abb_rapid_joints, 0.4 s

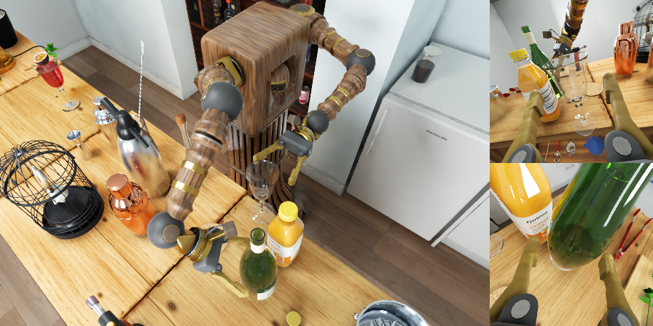R joints 130 28 -61 68 -99 87 62, 483 -603 1124, 63 39 -67, 53 -85 0, 100. L joints 90 -13 85 78 -54 4 -35, 379 -367 1158, 2 -100 -3, -100 -2 0, 100. Torso joints 430. Camera 665 -781 1828, -42 45 -79, 76 65 -4
T_ROB_R: MoveAbsJ [129.9,28.3,-61.1,68.1,-99.0,86.6,62.2], vmax, fine, tool0;
T_ROB_R: g_MoveTo 99.6;
T_ROB_L: MoveAbsJ [90.4,-12.8,84.8,78.2,-54.4,4.0,-34.9], vmax, fine, tool0;
T_ROB_L: g_MoveTo 100.0;
Set_torso [429.5];

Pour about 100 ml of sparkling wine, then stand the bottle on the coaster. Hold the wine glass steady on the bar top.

T_ROB_R: MoveAbsJ [126.4,27.1,-57.4,68.2,-96.6,83.6,62.0], vmax, fine, tool0;
T_ROB_R: g_MoveTo 59.6;
T_ROB_L: MoveAbsJ [85.4,-19.4,89.4,68.2,-57.8,-1.2,-37.5], vmax, fine, tool0;
T_ROB_L: g_MoveTo 64.0;
